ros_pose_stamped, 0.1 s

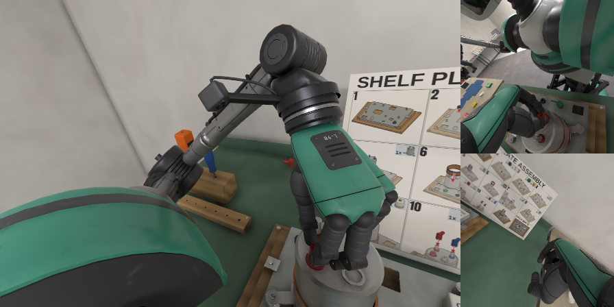R 428 -331 277, 0 0 -100, 94 34 1, 10, tips 18 29 107, 17 65 108, 6 44 74, -10 40 66, -22 39 59. L 278 161 218, -8 2 -100, 35 94 -1, 7, tips 15 -34 125, 24 -56 126, 7 -57 126, -10 -43 56, -22 -42 51. Base. Head 57 24. Camera 147 78 441, 40 77 -50, 82 -54 -18
right_pose: {position: {x: 0.4275, y: -0.3314, z: 0.2766}, orientation: {x: 0.573, y: 0.820, z: 0.003, w: 0.001}}
right_gripper: {position: 0.0104}
right_thumb: {thumb_x: 0.0176, thumb_y: 0.0290, thumb_z: 0.1066}
right_index: {index_x: 0.0175, index_y: 0.0653, index_z: 0.1083}
right_middle: {middle_x: 0.0063, middle_y: 0.0435, middle_z: 0.0740}
right_ring: {ring_x: -0.0100, ring_y: 0.0400, ring_z: 0.0659}
right_little: {little_x: -0.0217, little_y: 0.0391, little_z: 0.0591}
left_pose: {position: {x: 0.2781, y: 0.1607, z: 0.2181}, orientation: {x: -0.179, y: -0.983, z: -0.004, w: 0.039}}
left_gripper: {position: 0.0073}
left_thumb: {thumb_x: 0.0150, thumb_y: -0.0340, thumb_z: 0.1246}
left_index: {index_x: 0.0244, index_y: -0.0561, index_z: 0.1260}
left_middle: {middle_x: 0.0067, middle_y: -0.0566, middle_z: 0.1259}
left_ring: {ring_x: -0.0103, ring_y: -0.0432, ring_z: 0.0560}
left_little: {little_x: -0.0221, little_y: -0.0419, little_z: 0.0511}
base: {forward: 0.0000, left: 0.0000, turn_left: 0.000}
head: {pan: 0.997, tilt: 0.411}

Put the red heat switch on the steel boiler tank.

right_pose: {position: {x: 0.4278, y: -0.3316, z: 0.2765}, orientation: {x: 0.573, y: 0.820, z: 0.003, w: 0.001}}
right_gripper: {position: 0.0105}
right_thumb: {thumb_x: 0.0177, thumb_y: 0.0286, thumb_z: 0.1066}
right_index: {index_x: 0.0175, index_y: 0.0646, index_z: 0.1082}
right_middle: {middle_x: 0.0063, middle_y: 0.0437, middle_z: 0.0738}
right_ring: {ring_x: -0.0101, ring_y: 0.0398, ring_z: 0.0655}
right_little: {little_x: -0.0212, little_y: 0.0397, little_z: 0.0586}
left_pose: {position: {x: 0.2784, y: 0.1604, z: 0.2136}, orientation: {x: -0.178, y: -0.981, z: -0.012, w: 0.074}}
left_gripper: {position: 0.0000}
left_thumb: {thumb_x: 0.0178, thumb_y: -0.0486, thumb_z: 0.1201}
left_index: {index_x: 0.0217, index_y: -0.0452, index_z: 0.1217}
left_middle: {middle_x: 0.0063, middle_y: -0.0517, middle_z: 0.1236}
left_ring: {ring_x: -0.0108, ring_y: -0.0428, ring_z: 0.0556}
left_little: {little_x: -0.0217, little_y: -0.0419, little_z: 0.0512}
base: {forward: -0.0002, left: -0.0001, turn_left: 0.000}
head: {pan: 0.994, tilt: 0.412}
